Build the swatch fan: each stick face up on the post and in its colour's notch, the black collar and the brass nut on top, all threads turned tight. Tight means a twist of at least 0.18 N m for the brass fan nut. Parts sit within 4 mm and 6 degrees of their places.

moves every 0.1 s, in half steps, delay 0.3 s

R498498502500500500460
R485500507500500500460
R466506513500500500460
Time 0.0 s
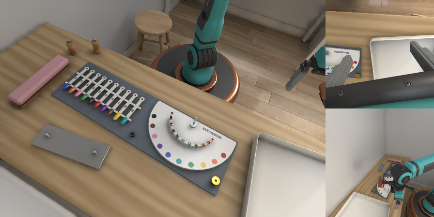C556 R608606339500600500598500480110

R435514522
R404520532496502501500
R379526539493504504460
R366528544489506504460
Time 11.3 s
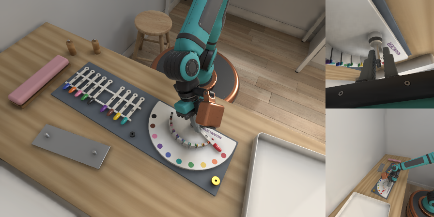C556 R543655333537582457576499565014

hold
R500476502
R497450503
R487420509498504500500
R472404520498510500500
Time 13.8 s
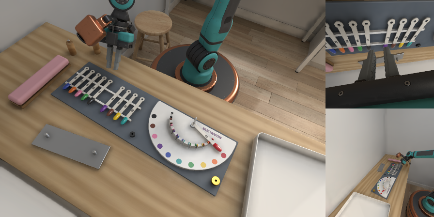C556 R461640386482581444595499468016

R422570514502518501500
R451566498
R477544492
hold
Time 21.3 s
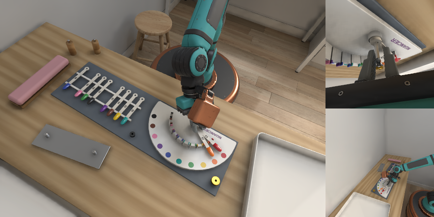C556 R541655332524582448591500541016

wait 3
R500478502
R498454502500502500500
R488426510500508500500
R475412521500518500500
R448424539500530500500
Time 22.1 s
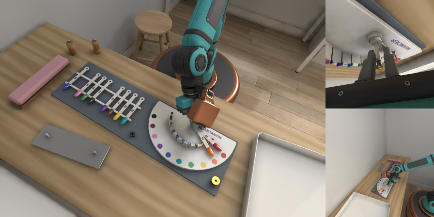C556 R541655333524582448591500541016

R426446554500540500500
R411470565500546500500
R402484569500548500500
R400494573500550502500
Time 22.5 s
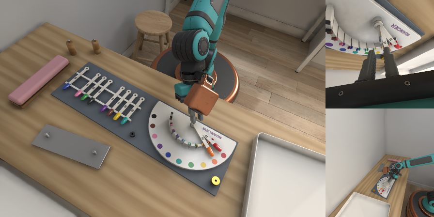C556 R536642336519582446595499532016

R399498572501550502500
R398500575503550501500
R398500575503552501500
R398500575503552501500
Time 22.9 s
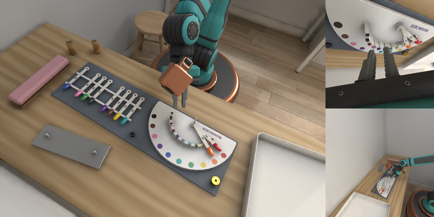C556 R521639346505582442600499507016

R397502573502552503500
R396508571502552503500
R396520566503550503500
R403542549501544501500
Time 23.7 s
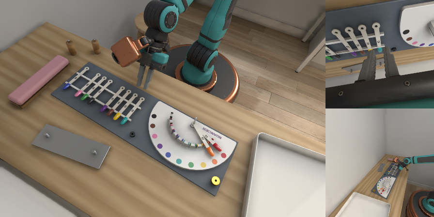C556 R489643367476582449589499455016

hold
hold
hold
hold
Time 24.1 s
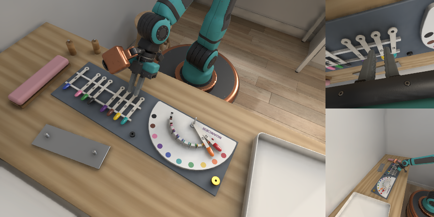C556 R483652367471582451585500448016

R497512493
R493524489
R492532486
R493530489
R497520493
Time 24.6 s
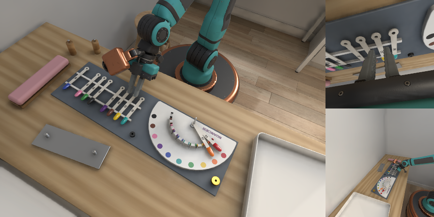C556 R482653366470582452585500448016

R499512497
R500504500
hold
hold
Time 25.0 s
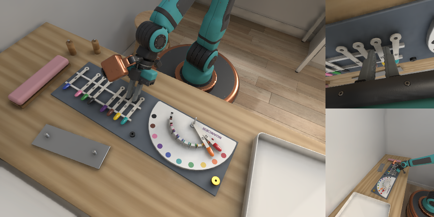C556 R481658364470582452585500448016

R502498501500500500491
hold
hold
hold
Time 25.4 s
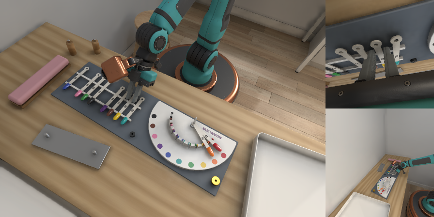C556 R481659364470582452585500448016

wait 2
R501476503
R503452499500496500500
R518420490500488500500
R539400480500478500500
R570402463500466500500
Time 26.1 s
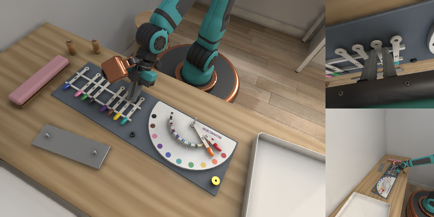C556 R481659364470583452585500448011

R596416447500458500500
R616444435498454499500
R630466430498452499500
R636484427499452499500
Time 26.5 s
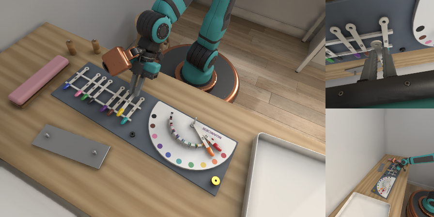C556 R486646361475583450590501456011

R640492425499450499500
R641496427498450497500
R640498428498452497500
R636502431498456497500
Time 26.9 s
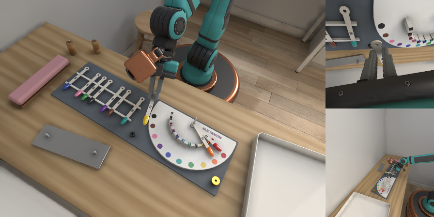C556 R501639352486583446597501476011

R626508435499464498500
R599518448499476498500
R568526465499486498500
R538522481
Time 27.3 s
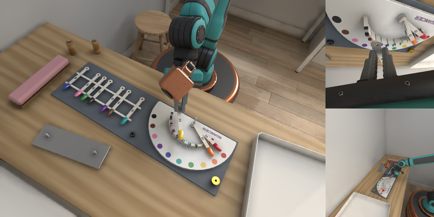C556 R522638341500583444600501501011

R517514493
hold
hold
hold
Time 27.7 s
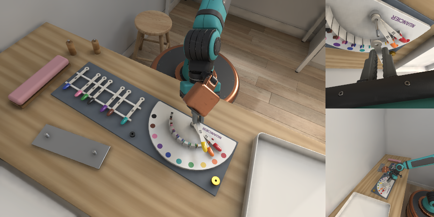C556 R538642332508583444599500515011

hold
R501498502
R501502502
R501510502
R501514502
R501516502
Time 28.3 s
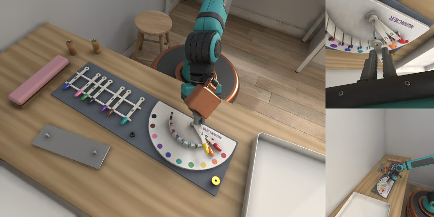C556 R539643332509582444599500515011

R501514502
R501512502
R501508502
hold
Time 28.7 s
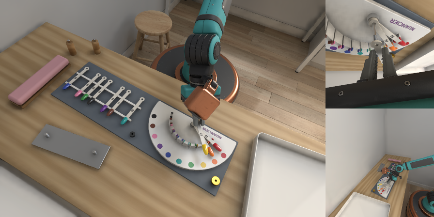C556 R539645332509582444599500515011

hold
hold
hold
R501508502
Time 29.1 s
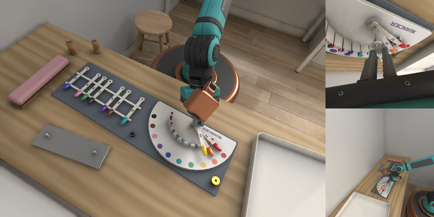C556 R539646332509583444599500515011

R501516502
R501524502
R501526502
R501528502
R501528502
R501522502
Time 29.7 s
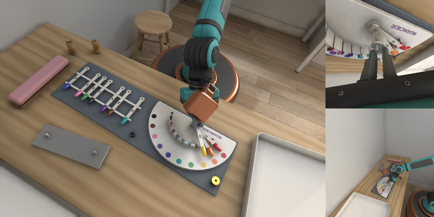C556 R539649332509582444599500515011

R501514502500500500510
R500508500500500500505
hold
hold
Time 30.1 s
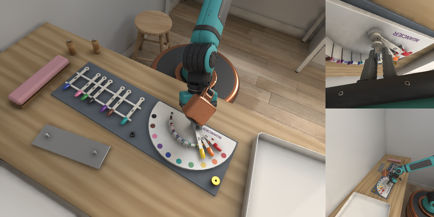C556 R539653332509583444599500515011

R501498502
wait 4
R501478502
R499454503
R485428511500502500500
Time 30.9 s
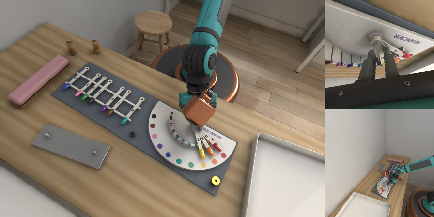C556 R539654332509583444599500515016

R468414525500506500500
R437428547500514500500
R409448565498522501500
R389474578498526501500
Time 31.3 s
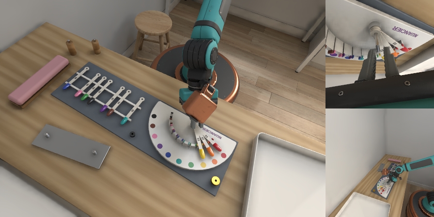C556 R538648333508583444599500515016

R380488584500530500500
R378496586501530502500
R377498586501532502500
R377498588501530502500
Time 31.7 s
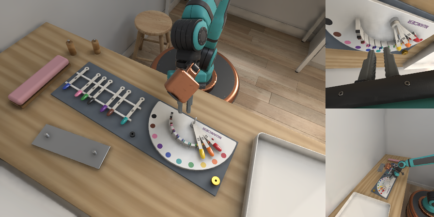C556 R524640342503582443600500504016

R377500588501530502500
R376500589501530502500
R376502589501532502500
R375500590501532502500
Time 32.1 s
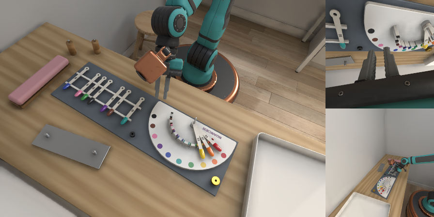C556 R505639355494582443599499488016

R375500587501532502500
R375500588500532503500
R376502587500532503500
R374508584500530503500
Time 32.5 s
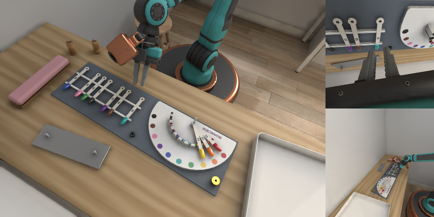C556 R486639369485582445596499472016

R374520579501530501500
R384544558502524501500
R401564535502520501500
R430570512
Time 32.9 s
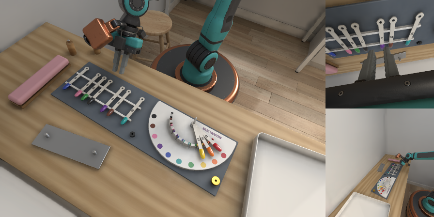C556 R469640380477582447591499459016

R459562497
R481542493
hold
hold
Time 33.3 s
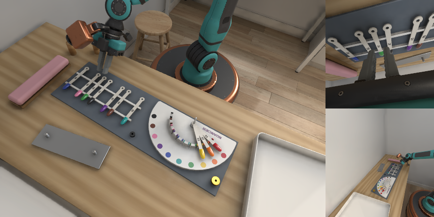C556 R452649387471582451586499448016

hold
hold
R497512493
R494524487
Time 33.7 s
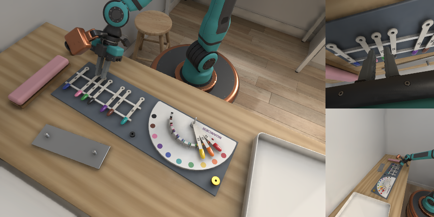C556 R450653386470582451585500448016

R492532486
R495530490
R496520495
R501510498
hold
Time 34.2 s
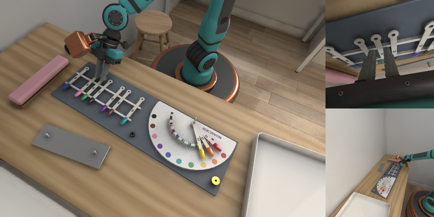C556 R449656384470582451585500448016

hold
R502500501
R502498501500500500491
hold
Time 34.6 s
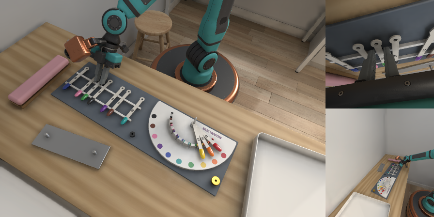C556 R449659384470582451585500448016

hold
hold
R502498501
hold
hold
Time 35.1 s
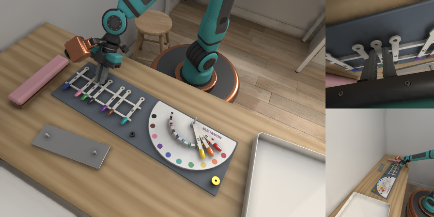C556 R449659383470582451585500448011

R502476501
R506450499500498500500
R520416491500496500500
R539396480500492500500
R567400462500488500500
R594418447500484500500
R615444433500482500500
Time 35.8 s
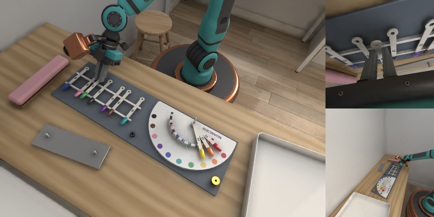C556 R449656383470582451585500448011

R627468428498482499500
R633484424498480499500
R636494423498480499500
R637496423498480499500
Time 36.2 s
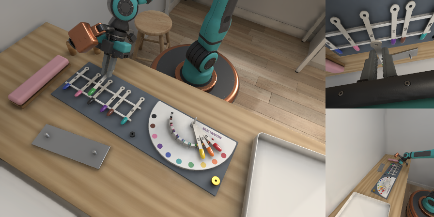C556 R461640376474582450589501454011

R638498423498480499500
R636498424499480499500
R637500423499480499500
R637500422499480499500
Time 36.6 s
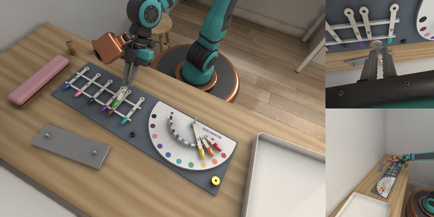C556 R482639364479582447593501464011

R636498423499480499500
R637498422499480499500
R637498423499480498500
R633502426499482498500
